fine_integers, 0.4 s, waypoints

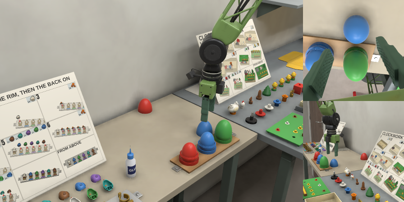R 676 -23 87, 0 0 -100, -19 -98 0, 72. Base. Camera 636 1064 699, 19 -86 -47, -97 -22 1
67646,-2325,8720,-31269,3034,-4,7233,0,0,0

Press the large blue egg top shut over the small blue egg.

67767,-3083,7492,-30833,6016,14,7233,9,5,0
